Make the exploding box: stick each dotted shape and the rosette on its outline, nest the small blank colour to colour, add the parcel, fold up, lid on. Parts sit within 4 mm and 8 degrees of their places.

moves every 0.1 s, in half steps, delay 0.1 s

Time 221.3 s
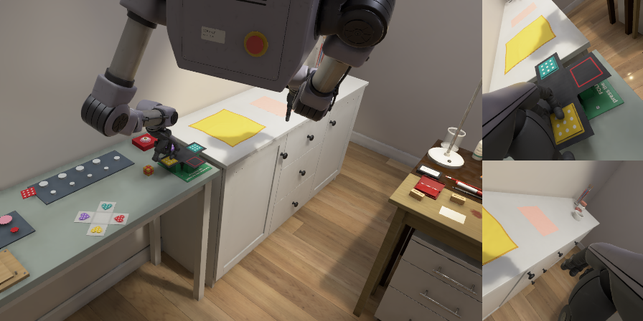C534 R569670600500600500536500593096t515488623i526605624m505606625r484606622l460602603e562610496 L450704546487597479451475416029t516484608i524423611m505457574r489460566l473462559e429617464

L425472468500444494500i500502499
L407484460500430494500
L400496459503424494500
L397506456503420494500
L396508454505420493500
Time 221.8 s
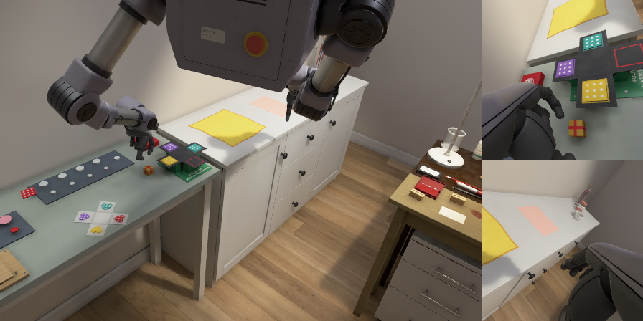C534 R569670600500600500536500593096t515488623i526605624m505606625r484606622l460602603e562610496 L431699538503597476498476403031t516485609i524422611m505457574r489460566l473462559e413605457

L397510453506420495500
L397510453507418496500
L397512453507416496500
L397512453507418496500
L400512453507420499500
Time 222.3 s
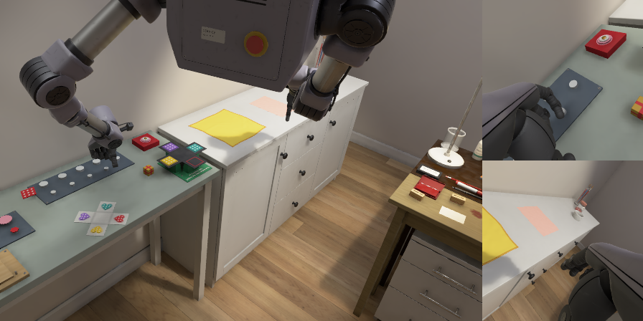C534 R569670600500600500536500593096t515488623i526605624m505606625r484606622l460602603e562610496 L408701528519597488556479420031t516485609i524422611m505457574r489460566l473462559e402594453

L403512453507420502500
L400514453507418502500
L403514453507420502500
L403516453507420502500
L402518452507418505500
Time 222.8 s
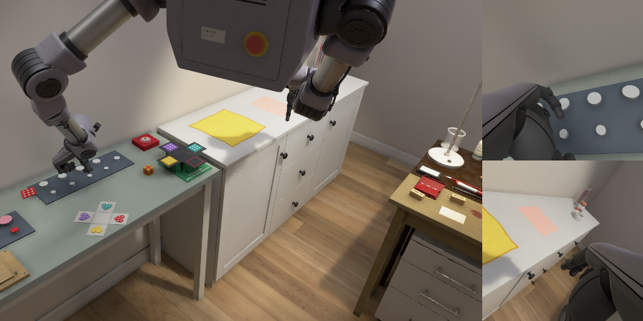C534 R569670600500600500536500593096t515488623i526605624m505606625r484606622l460602603e562610496 L380704516521597511596482480031t516485609i524422611m505457574r489460566l473462559e399590453

L406518456507420505500
L407518458504420504500
L413518461503426506500
L421520464503434506500
L443522473501450504500
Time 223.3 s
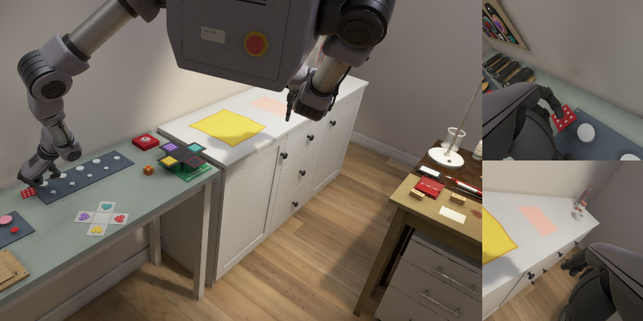C534 R569670600500600500536500593096t515488623i526605624m505606625r484606622l460602603e562610495 L355709505504597526587484546031t516485609i524422611m505457574r489460566l473462559e399594460

L465522483500468503500
L486516494499484501500
hold
hold
hold
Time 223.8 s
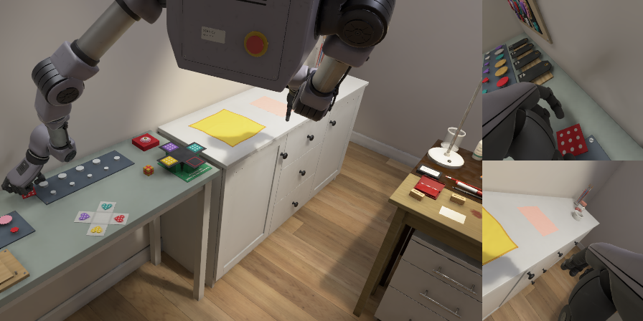C534 R569670600500600500536500593096t515488623i526605624m505606625r484606622l460602603e562610495 L346713500495596526572485567031t516485609i524422611m505457574r489460566l473462559e402600467

hold
L500500500
L500506500
L500518500501500499500
L501526501
L500528500
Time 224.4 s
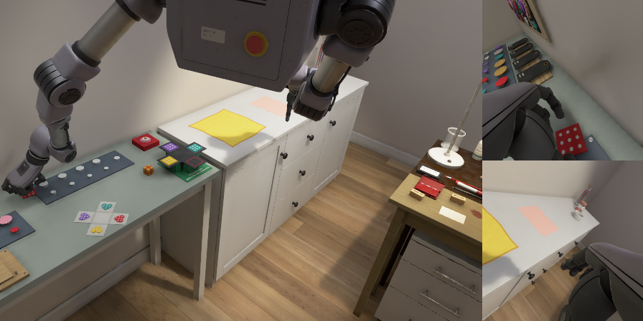C534 R569670600500600500536500593096t515488623i526605624m505606625r484606622l460602603e562610496 L346714501495596526573485567031t516485609i524422611m505457574r489460566l473462559e404601468

L499520501
L500514500
L500508500
hold
hold
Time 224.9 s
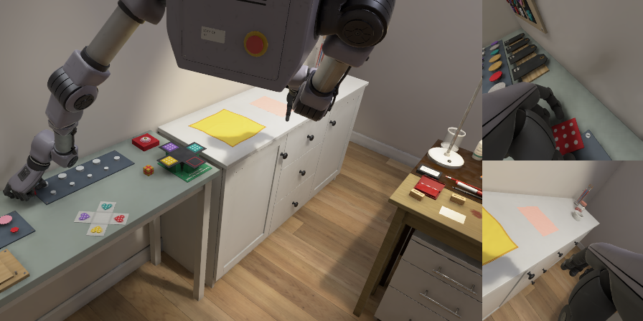C534 R568670600500600500536500593096t515488623i526605624m505606625r484606622l460602603e562610495 L345719501496596527573485567031t516485609i524423610m505457574r489460566l473462559e408606473

L503502500
Lt500496499i500504500
L503502500501500499500t500495499i500505500
hold
Lt500496500i500505500
Lt500495500i500505500
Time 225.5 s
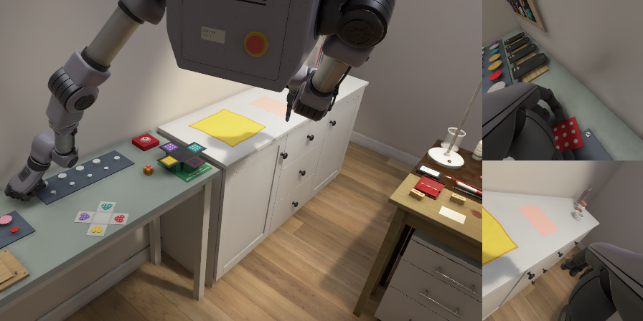C534 R569670600500600500536500593096t515488623i526605624m505606625r484606622l460602603e562610496 L346719501496596527572484567024t516481608i523428609m505457574r489460566l473462559e408606473

Li500505500
Lt500499499i500501499
Lt500497498i500504498m500500498r500500498l500500498
L500502500t500496499m500500497r500500497
Lt500495499i499505499m500500497l500500497
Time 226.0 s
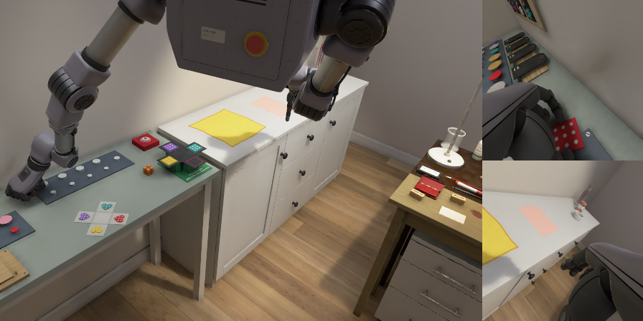C534 R569670600500600500536500593096t515488623i526605624m505606625r484606622l460602603e562610496 L346719501496596527572484567022t516480608i523429609m505457573r489460565l473462558e408606473

Lm500500497r500500497
Lm500500497r500500497l500500498
Lm500500497l500500498
L500498500m500500497r500500497l500500498
L500494500
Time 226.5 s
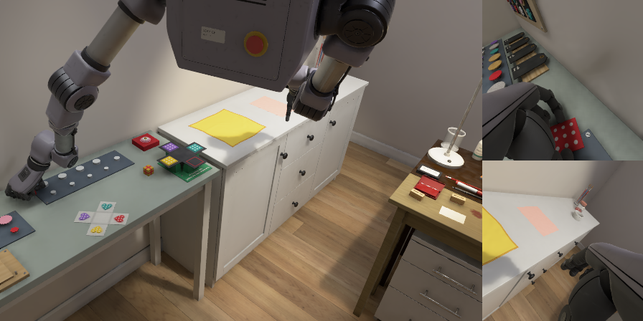C534 R569670600500600500536500593096t515488623i526605624m505606625r484606622l460602603e562610496 L346719501496596527572484567022t515480608i523430610m505457568r489460560l473462555e408606473

L500486500t501495499m500500497r500499498l500499498
L500480500t501496499m500499498
L506472503500504500500t501497500i500503499m500499499r500499500l500499499
L519464509500514500500m500500501r500499501l500499501
L544462519499530501500t501497499m500500502l500500501
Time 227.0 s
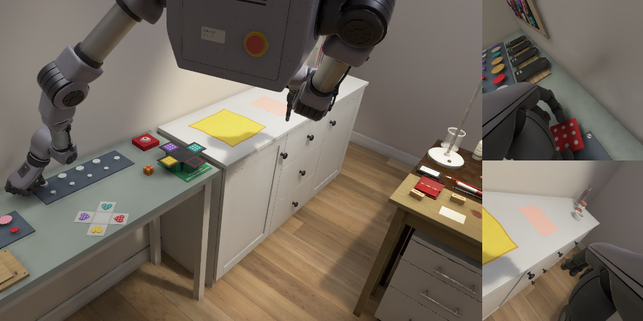C534 R569670600500600500536500593096t515488623i526605624m505606625r484606622l460602603e562610496 L347714501496596527574484566022t515480609i523430610m505456565r488459558l473461553e404602468

L575470529499548501500m500500502r500500501
L602478540499562501500
L617482545500572503500i500504498
L622482551501578501500t501496499
L625484551501580501500i500505498m500500499r500500499
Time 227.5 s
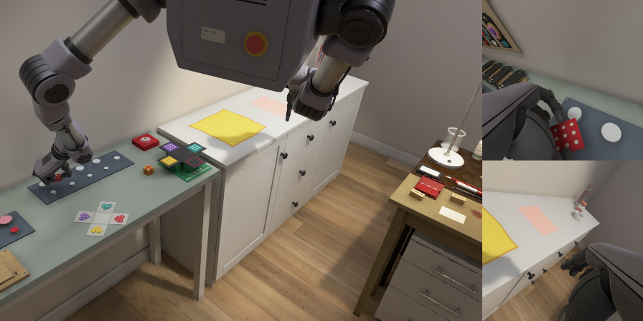C534 R569670600500600500536500593096t515488623i526605624m505606625r484606622l460602603e562610496 L369707510506597525596488524022t516480609i523430610m505456567r488459559l473461554e402594455

L627484552501582501500t501495499m500500498l500499499
L627486552501580501500r500499498
L629486555501582501500
L625486554503580503500m500500499l500500499
L627488552503580503500
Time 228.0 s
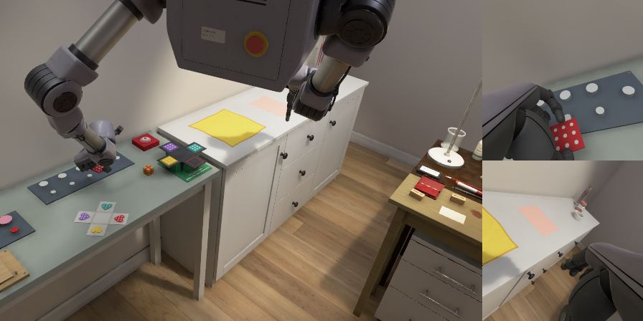C534 R569670600500600500536500593096t515488623i526605624m505606625r484606622l460602603e562610496 L401703523519597515589490456022t516480609i523430610m505456565r488458558l472460553e408596447

L629488552501582501500
L625490554503578500500
L621490552503576500500
L618492549503574500500
L614492548503572500500
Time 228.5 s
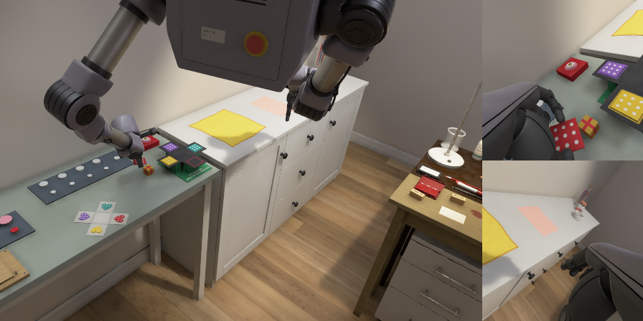C534 R569670600500600500536500593096t515488623i526605624m505606625r484606622l460602603e562610496 L433700535523597502541492409022t516480609i523430610m505456565r488458557l472461552e418603446

L611494547503570500500
L614498548503572500500
L618504549503574500500
L615506549503574500500
L610508546501570499500
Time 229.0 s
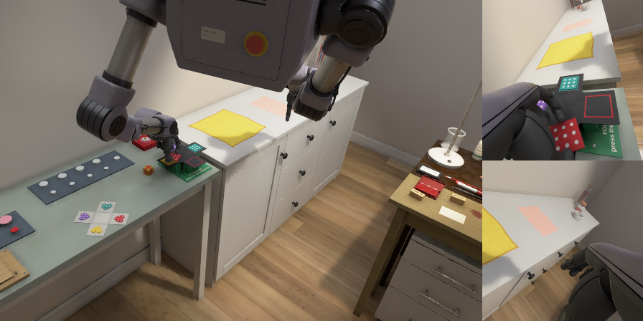C534 R569670600500600500536500593096t515488623i526605624m505606625r484606622l460602603e562610495 L462700546520598491481495402022t516480609i523430610m505456565r488458557l472461552e431614454

L584510532501554499500
L551510521501534499500
L524508508499518499500
Lt501496499i500504499
Lt501497499i500503499m500500501r500500501l500500501
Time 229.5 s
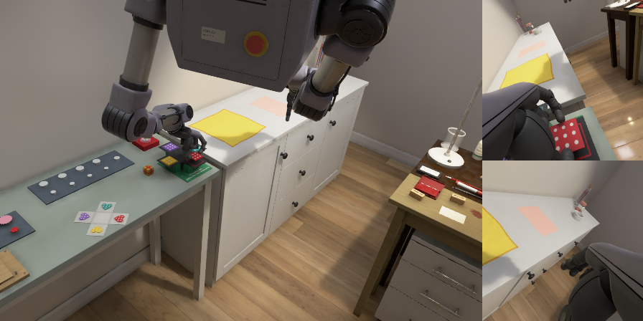C534 R569670600500600500536500593096t515488623i526605624m505606625r484606622l460602603e562610495 L478701552517598486449497414022t516480609i523430610m505456565r488458557l472461552e441621466

Lm500500502r500501502
L499502499t500497499l500501502
L499512499501500501500m500500502r500501502
L499524499504500502500
L500526500
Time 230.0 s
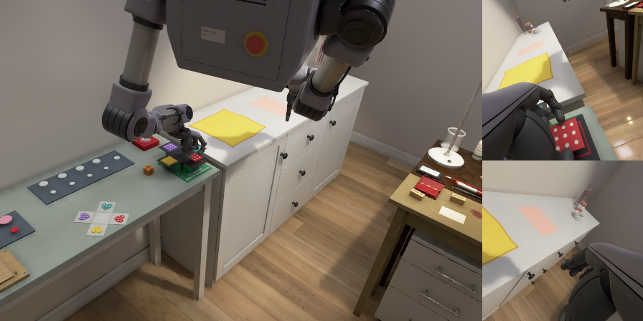C534 R569670600500600500536500593096t515488623i526605624m505606625r484606622l460602603e562610496 L477703552517598486448497414022t516480609i523429610m505456567r488459560l473461554e441621467

L500522500
L499514501
L500510500t501498500
Lt500499500i500501500
L501502501t500501500i500499500
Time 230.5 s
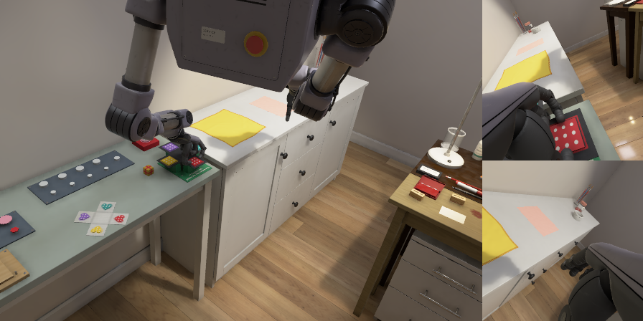C534 R569670600500600500536500593096t515488623i526605624m505606625r484606622l460602603e562610496 L477707552517598488448498414023t516480609i523430610m505456567r488459560l473462554e442622468

hold
Lt500501500i500498500
Lt500502500i500498500
Lt500504500i500496500
Lt500505500i501495500
Lt500504500i501495500
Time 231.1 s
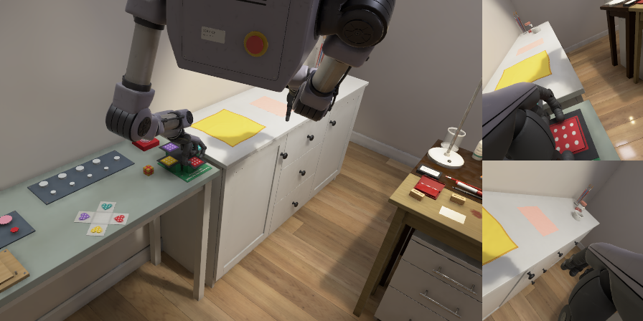C534 R569670600500600500536500593096t515488623i526605624m505606625r484606622l460602603e562610496 L477707552517598488448498414027t516483608i523427609m505456567r488459560l473462554e442622468

Lt500503500
hold
Li500500501
Lt500499500m500501507r500501506l500501505
Lt500495499i500503499m500501505r500501505l500501504
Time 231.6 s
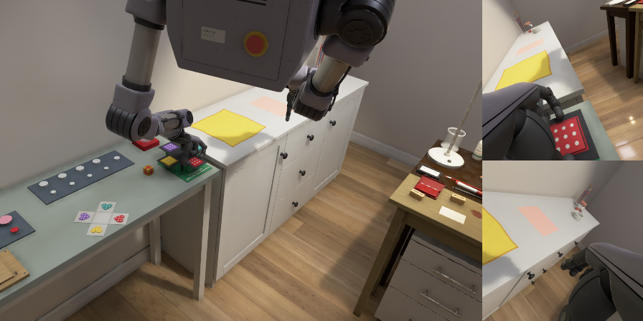C534 R569670600500600500536500593096t515488623i526605624m505606625r484606622l460602603e562610496 L478707553517598488448498414032t516486609i524423610m505456568r488459560l473462554e442622468

L499502499t500494499i500504499m500500501r500500501l500500501
Lt500499500i500501500m500500502r500500502l500500502
L500494500i500499501
L499488499499502501500i500497501m500500503
L489486494490504507500t500501500i500498500
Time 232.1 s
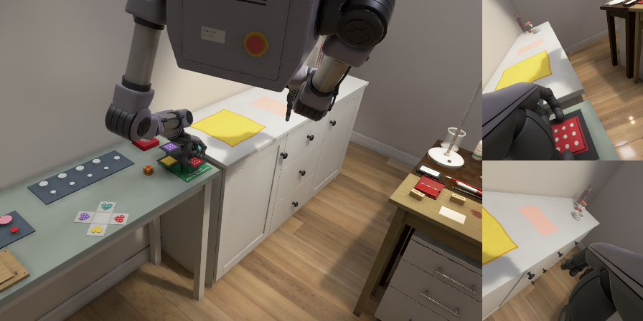C534 R569670600500600500536500593096t515488623i526605624m505606625r484606622l460602603e562610496 L477707552517598487448498414027t516483608i523425610m505457574r489460566l473462559e442622468

L476490489480506513500
L468492486472506517500
L470496484472506517500
L479498489481504512500i500501500
hold
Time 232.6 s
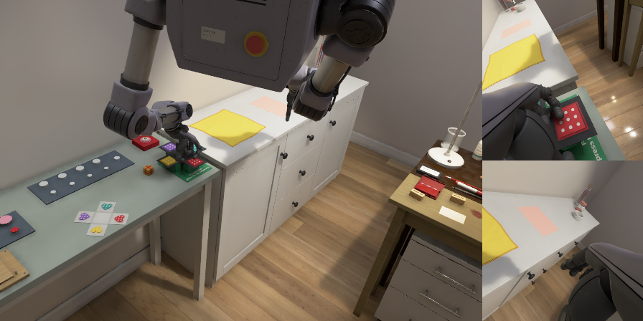C534 R569670600500600500536500593096t515488623i526605624m505606625r484606622l460602603e562610496 L472705549506596471446479419029t516483608i524423609m505457574r489460566l473462560e440622471

hold
L500500500
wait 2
L501502499
L500506497499500499500
L499510499
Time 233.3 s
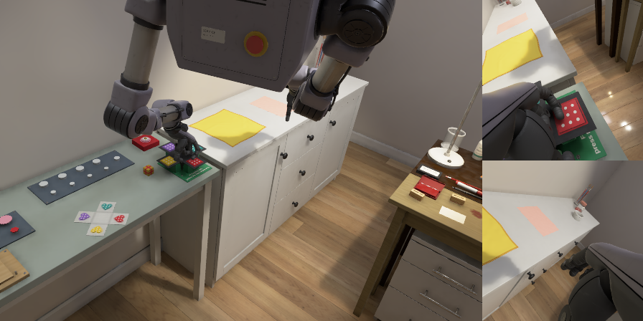C534 R569670600500600500536500593096t515488623i526605624m505606625r484606622l460602603e562610496 L470705548503595467446474420028t516483608i524424609m505457574r489460566l473462560e440622472

L499512501
Li500499501
hold
Li500496502
hold
Li500495503
hold
Li501494503
L499500496
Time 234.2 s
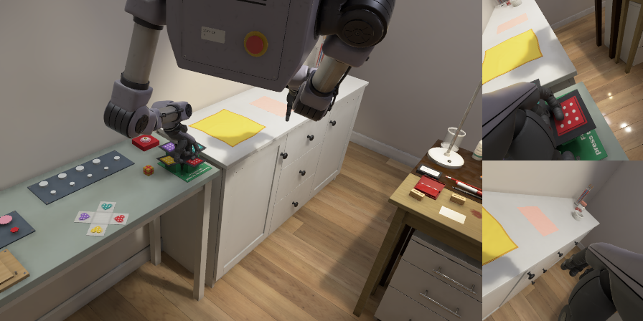C534 R569670600500600500536500593096t515488623i526605624m505606625r484606622l460602603e562610496 L470706548504595468446475420027t516483608i523426608m505457574r489460566l473462560e440622473

L497494494i501493503
L491482487501504501500t500504504i501489506
L481472477504510502500i501490505
L457472453507518502500t500503503i500497503
L435480432508526500500i500504499
